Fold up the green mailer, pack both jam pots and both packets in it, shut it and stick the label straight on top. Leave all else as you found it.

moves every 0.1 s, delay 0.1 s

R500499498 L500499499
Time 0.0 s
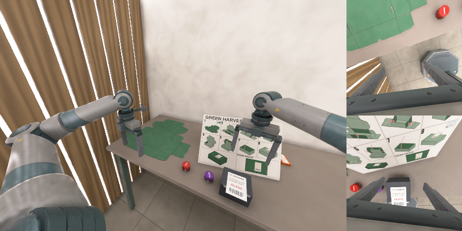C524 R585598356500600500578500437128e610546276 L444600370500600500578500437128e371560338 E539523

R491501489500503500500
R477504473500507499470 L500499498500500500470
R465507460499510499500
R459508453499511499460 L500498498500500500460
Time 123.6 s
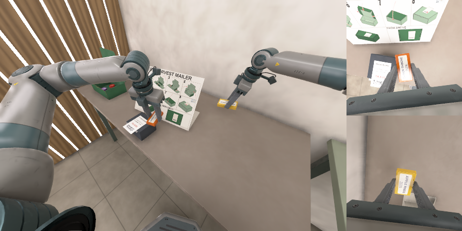C543 R575600378486597520451511414057e630532293 L473597353508598519592500460045e384545339 E513542

R499496418498497493500
R496496418498497493500
R496497418498497493500
R496497419498497493500
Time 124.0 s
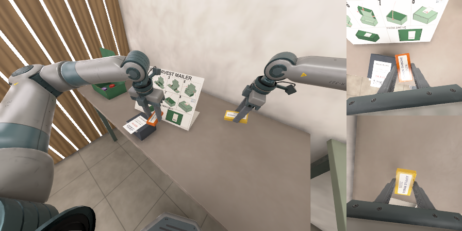C543 R574598350493598519455514412057e640527279 L474597353508598519592500460045e384544339 E513542

R496497420498497493500e514489472
R496496426499497493500e510488476
R496496433499497494500e507489480
R497497448499498495500 L500499499500500500497
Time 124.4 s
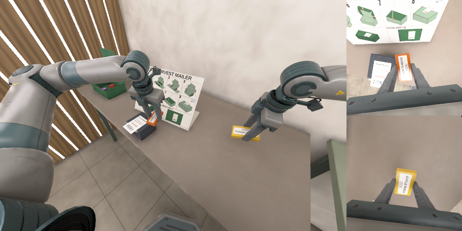C542 R573598324501598519459517410057e645523269 L474597353508598519592500460045e384544339 E513542

R498498463498499496500 L500499500500500500497
R498499479 L500499500500500500497
L500499500500500500497
L500499499500500500497
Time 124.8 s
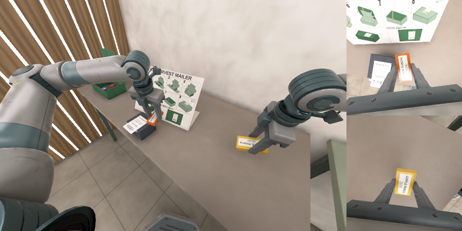C542 R572597315504598517460517410057e646521267 L474597354508598519592500460045e384545339 E513542

L500499498500500500497
L500499498500500500497
L499499499501500500497
L499499499501500500497
R500499499 L499499499500500500497
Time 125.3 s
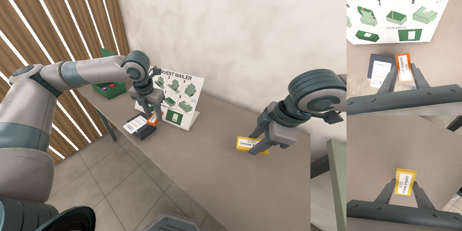C542 R572597315504599517460517410057e646521267 L474597353508598519592500460045e384545339 E513542

L500499499500500500497
hold
hold
B501502500
B502506500
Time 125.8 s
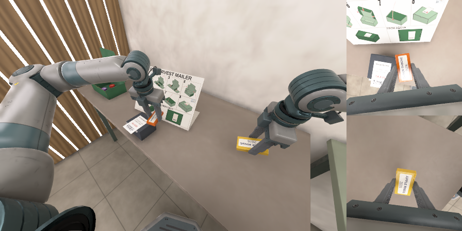C542 R572597315504599517461517410057e645521267 L474597354508598519592500460045e384545340 E513542

L499499500500500500497 B504511500
L498499500500500500497 B506517500
L498499500500500500497 B509524500
L498500500500500500497 B511530500
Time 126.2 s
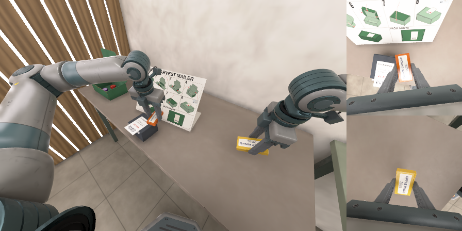C542 R572598315504598517460517410057e644521268 L473597354508598519592501460045e383544341 E513542

L498500500500500499497 B513535500
L498500499500500499497 B515540500
B517545499
B519549499
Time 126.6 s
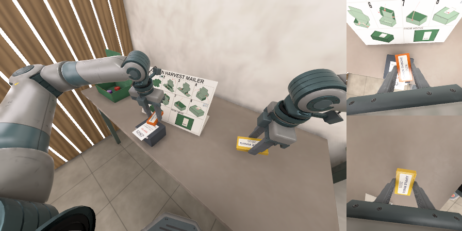C542 R572598315504599517460517410057e643521269 L473597354508598519592500460045e382545341 E513542

B520553500
B521557500
B523560500
B524563499
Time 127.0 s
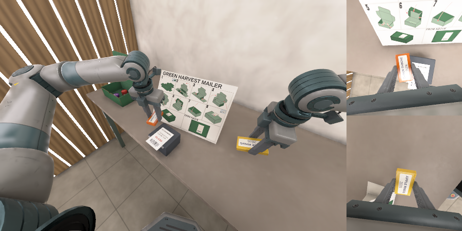C542 R572598315504599517460517410057e642521269 L473597354508598519592500460045e381545341 E513542

B524565500
B525567500
L499498499500500500497 B526568500
L500499499500500500497 B526569499
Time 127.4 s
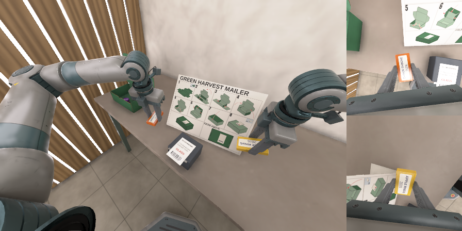C542 R572597315504598517461517410057e642521269 L474597354508598519592500460045e381545342 E513542

L500499500500500500497 B526569499
L500499499500500500497 B525568499
L500499499500500500497 B525567500
B524565500
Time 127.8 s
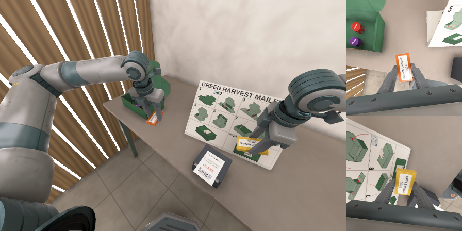C543 R572597315504599517461517410057e642521269 L474597354508598519592500460045e381545341 E513542

B524563500
L500499499500500500497 B523561500
L500498498500500500497 B522558500
L500499498500500500497 B520554499
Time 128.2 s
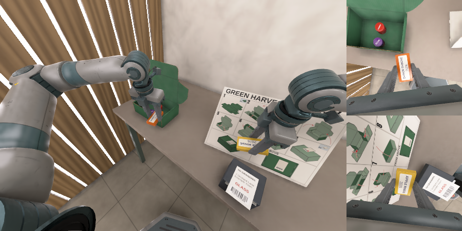C543 R572597315504599517461517410057e643521269 L474597354508598519592500460045e382545341 E513542

B519550499
B517546500
L501498499500500501497 B515541500
L501498499500500501497 B513535500
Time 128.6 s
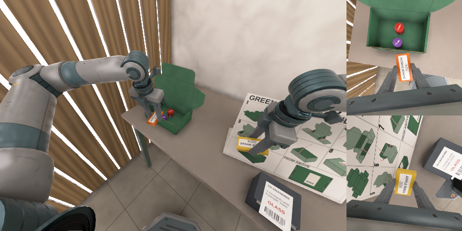C543 R572597315504599517461517410057e644521268 L474597353508598519592500460045e383545340 E513542

L501498499501500500497 B512530500
L502499498501500500497 B510525500
B507519499
B504513500
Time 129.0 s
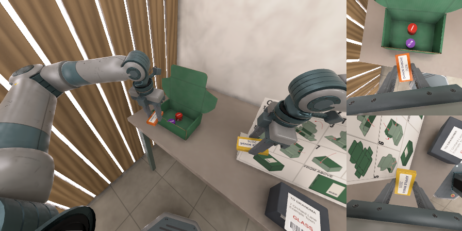C543 R573597315504599517461517410057e645521267 L474597353508598519592500460045e384545340 E513542

L501498498 B502507500
hold
hold
hold
